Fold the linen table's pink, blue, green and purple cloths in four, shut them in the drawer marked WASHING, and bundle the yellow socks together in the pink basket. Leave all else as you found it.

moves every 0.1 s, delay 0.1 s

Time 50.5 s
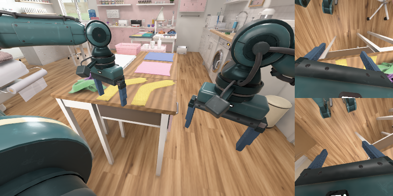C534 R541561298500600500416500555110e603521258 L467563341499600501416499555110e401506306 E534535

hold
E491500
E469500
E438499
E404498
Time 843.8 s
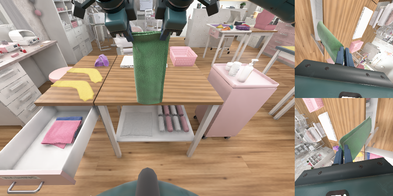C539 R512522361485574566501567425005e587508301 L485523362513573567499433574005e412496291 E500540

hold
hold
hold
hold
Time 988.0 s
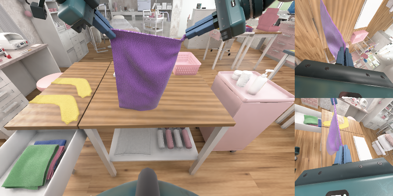C539 R529518350423552537499441581003e619526284 L474518349544573553499442581003e398485266 E500540

hold
hold
hold
hold
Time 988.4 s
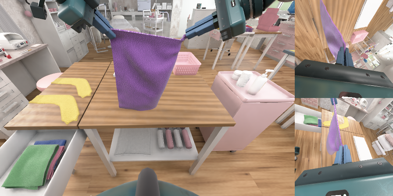C539 R529518350423552537499441581003e619526284 L474518349544573553499442581003e398485266 E500540

hold
hold
hold
hold
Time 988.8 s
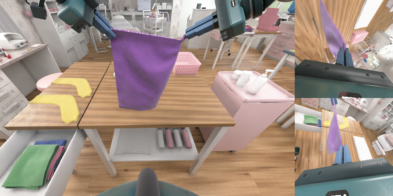C539 R529518350423552537499441581003e619526284 L474518349544573553499442581003e398485266 E500540

hold
hold
R500500500497501502500
R499500500494502506500
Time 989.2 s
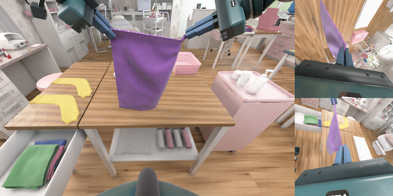C539 R529518350423552537499441581003e619527284 L474518349544573553499442581003e398485266 E500540

R499500500490503510500
R499499500488503512500
R499500501487503513500
R498500500487504513500
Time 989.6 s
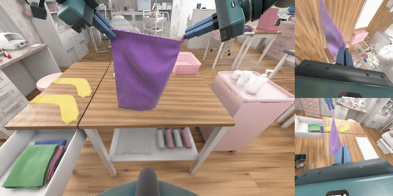C539 R529518350417546533510455589003e619529283 L474518349544573553499442581003e398485266 E500540

R498500500487504513500
R498500500487504513500
R499500500486504513500
R499500500486504513500e504504495
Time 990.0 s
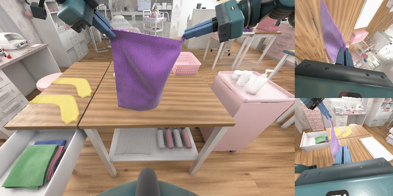C539 R528518350411536530522477595003e621533282 L474518349544573553499441581003e398485266 E500540

R499500500486503513500
R499500500486503512500
R499500500486503512500
R499500500485503512500
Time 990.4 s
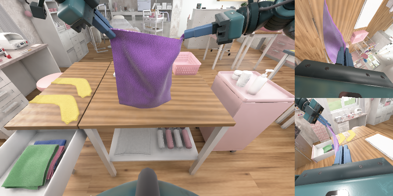C539 R528518350407525527529502596003e622535281 L474518349544573553499441581003e398485266 E500540

R499500500485503512500
R500500500486503512500
R500500500486503512500
R500500500485502512500
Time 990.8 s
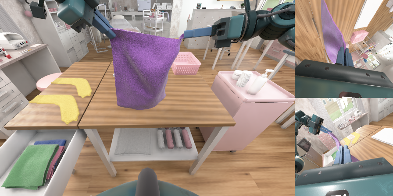C539 R527518350405515527530528591003e623537279 L474518349544573553499441581003e398485266 E500540

R499500499485502511500
R499500500485502511500
R499500500485502511500
R500501500485502511500
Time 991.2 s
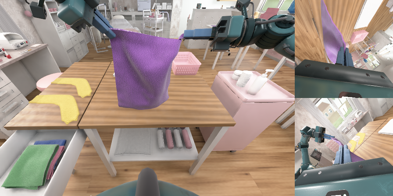C539 R527518350404506528526552581003e623540278 L474518349544573553499441581003e398485266 E500540

R500500500485502511500
R500500500485501511500
R499500500485501511500
R499500500485502511500
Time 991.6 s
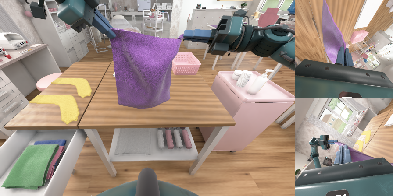C539 R527518350404497529518573566003e624542277 L474518349544573553499441581003e398485266 E500540

R500500500490501507500
R500500500
R500500500
hold
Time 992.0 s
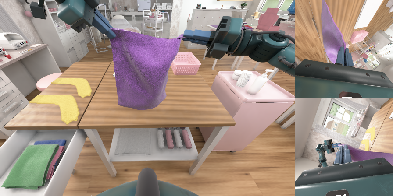C539 R527518350405493531513581557003e625542277 L474518349544573553499441581003e398485266 E500540

hold
hold
hold
R500500500494501504500
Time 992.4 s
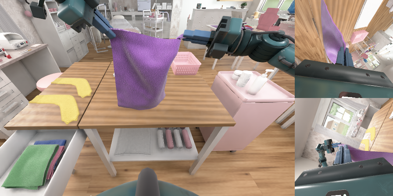C539 R527518350405493531513581557003e625542277 L474518349544573553499441581003e398485266 E500540

R499500499487501509500
R499501499484500511500
R500500500485500511500
R500500500485501510500
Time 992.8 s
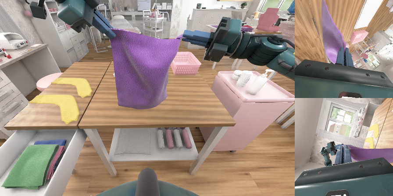C539 R527518350406488533503591541003e625544276 L474518349544573553499441581003e398485266 E500540

R499500500484501510500
R499500500484500511500
R500500500484500511500
R500500500484500510500
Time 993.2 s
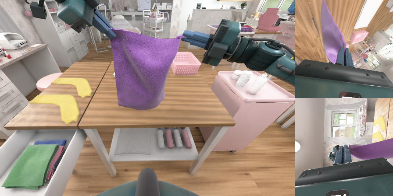C539 R526518350409482537489598519003e626545275 L474518349544573553499441581003e398485266 E500540

R500500500484500510500
R500500500484500510500
R500500500484500510500
R500500500484500510500
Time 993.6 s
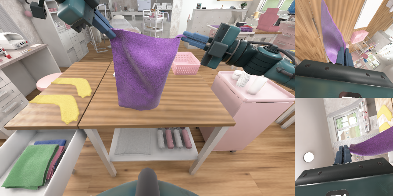C539 R526518350412479542475597495003e626545274 L474518349544573553499442581003e398485266 E500540

R500500499484500510500
R500500500484500510500
R499500500484500510500
R499500500484500510500
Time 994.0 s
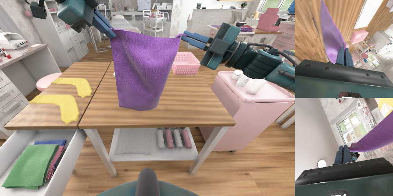C539 R526518350415478547462588472003e627545273 L474518349544573553499441581003e398485266 E500540

R500500500484500510500
R500500500484500509500
R500500500484500509500
R500499500484500510500
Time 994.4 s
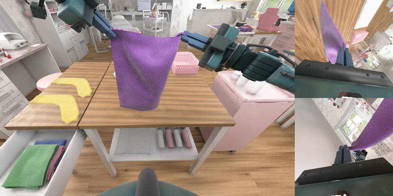C539 R526518350418479553451573453003e627544272 L474518349544573553499441581003e398485266 E500540

R500500500484500510500
R500500500487500507500
R500500500491500505500
R501499500496500503500
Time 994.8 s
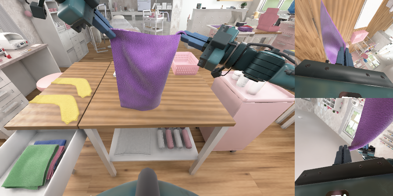C539 R526518350420481557443555439003e627543272 L474518349544573553499441581003e398485266 E500540

hold
R500500500
hold
hold
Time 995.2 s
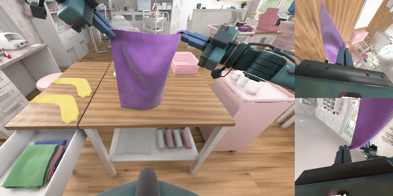C539 R526518350420481557442553438003e627544272 L474518349544573553499441581003e398485266 E500540

hold
hold
hold
hold
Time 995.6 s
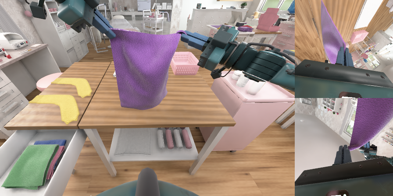C539 R526518350420480557442553438003e627544272 L474518349544573553499441581003e398485266 E500540

hold
hold
hold
hold
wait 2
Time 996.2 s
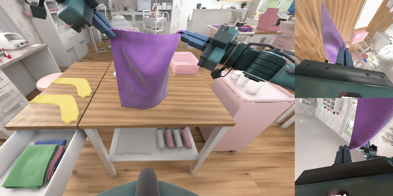C539 R526518350420480557442553438003e627544272 L474518349544573553499441581003e398485266 E500540

hold
hold
hold
R500500500496500503500
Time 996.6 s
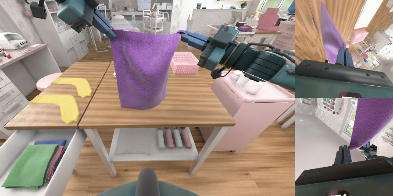C539 R526518350420480557442553438003e627544272 L474518349544573553499441581003e398485266 E500540

R500500500491500505500
R500499500487500507500
R500499500485500509500
R500500500483500510500
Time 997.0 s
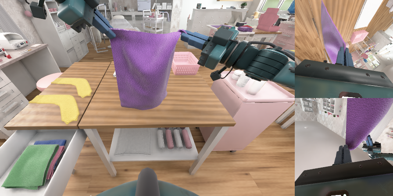C539 R526518350422483560438536430003e627542272 L474518349544573553499441581003e398485266 E500540

R500500500482500510500
R500500500482500510500
R500500500483500510500
R500500500483501510500
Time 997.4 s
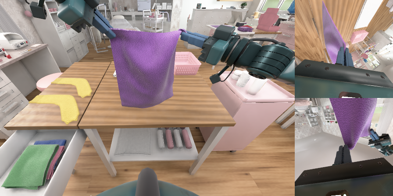C539 R526518350424489564435508424003e628540272 L474518349544573553499441581003e398485266 E500540

R500500500483501510500
R500499499483501509500
R501499500483501509500
R501500500482501509500
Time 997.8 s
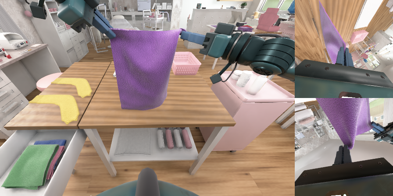C539 R526518350426496567435479427003e628538272 L474518349544573553499441581003e398485266 E500540

R500500500482501510500
R500500500483502510500
R500499500483502509500
R501500500483502509500
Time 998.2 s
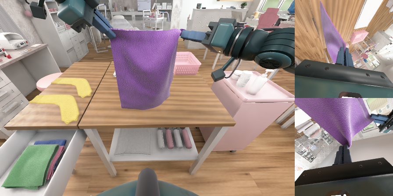C539 R526518350427504569438453437003e627537273 L474518349544573553499441581003e398485266 E500540

R501500500482502509500
R501500500482502509500
R500499500483502509500
R500500500483503509500
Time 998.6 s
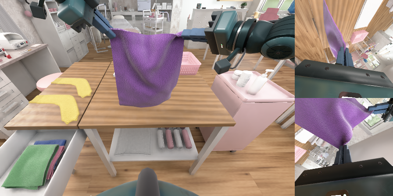C539 R527518350428513569444431455003e626535274 L474518349544573553499441581003e398485266 E500540

R500500500482503509500
R501500500482503509500
R501500500483503508500
R501500500483503508500
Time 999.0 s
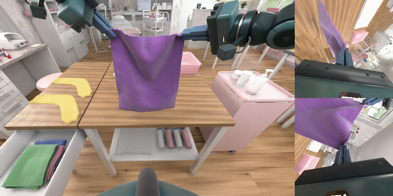C539 R527518350429522567452415478003e625534276 L474518349544573553499441581003e398485266 E500540

R500499500482503509500
R500500500482503509500
R501500500483503508500
R501500500483503508500
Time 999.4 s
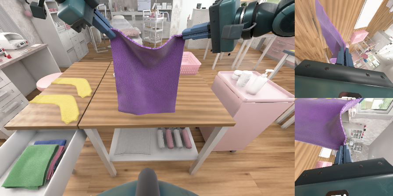C539 R527518350429531563462407503003e624533278 L474518349544573553499441581003e398485266 E500540

R501499500482504508500
R501500500482504508500
R500500500482503508500
R501500500482503508500
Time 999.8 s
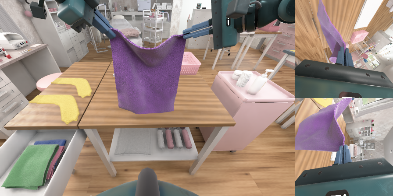C539 R527518350428539557474408530003e622531280 L474518349544573553499441581003e398485266 E500540

R501500500482504507500
R501500500482504507500
R501500500482504507500e497494503
R502500500482503507500
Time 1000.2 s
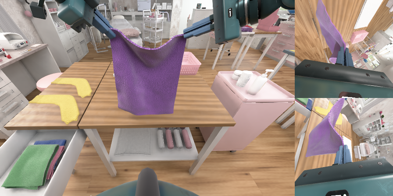C539 R528518350427546549485418555003e620529282 L474518349544573553499442581003e398485266 E500540

R502500500482503507500
R502500500482504507500
R502500500483504507500
R502500500486503506500
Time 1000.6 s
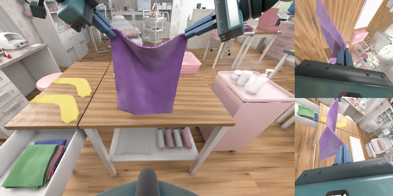C539 R529517350424551540496434575003e618528284 L474518349544573553499441581003e398485266 E500540

R501500500491502504500
R501500500495501502500
hold
R500500500
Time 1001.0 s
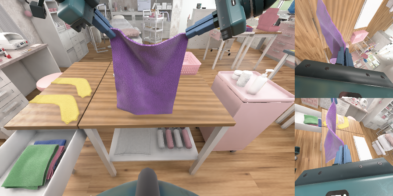C539 R529517350423552537499441581003e618528285 L474518349544573553499441581003e398485266 E500540

hold
hold
hold
hold
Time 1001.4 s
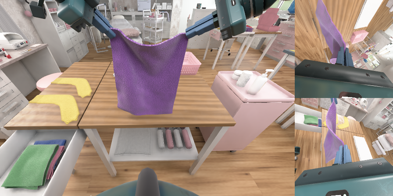C539 R529517350423552537499441581003e618528285 L474518349544573553499441581003e398485266 E500540

hold
hold
hold
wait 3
R501500495499500500500 L499500495500500501500
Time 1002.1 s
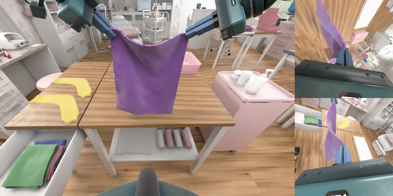C539 R529517350423552537499441581003e618528285 L474518349544573553499441581003e398485266 E500540

R501501489498500500500 L498500489499500501500e494503497
R502500482497500500500 L497501483497500501500e490506498
R502500478496500500500 L497502480496499501500e489508498
R503501476496500500500 L497504479496499501500e490509497
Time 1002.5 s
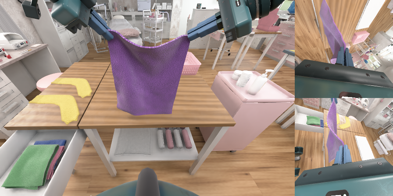C539 R530518343423553535499444583003e621528281 L473519343543575551499444583003e395487265 E500540

R503503476495500500500 L497505478496500501500e492506495
R502504476494500500500 L497507478495500502500e493503494
R502505478494500500500 L497509479494500502500e494505497
R502509481495500500500 L497514482494500502500e492509501
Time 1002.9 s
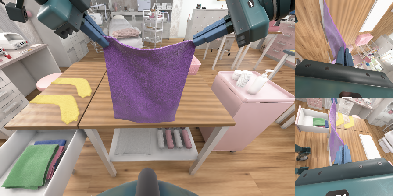C539 R531520333423556531500451587003e624529276 L472522334541579546499450587003e391490263 E500540

R502514485495499500500 L497518486495500501500e492510502
R502519489496499500500 L498521490496500500500
R501522493497500500500 L499522492496500500500
R501523495497500500500 L499523494
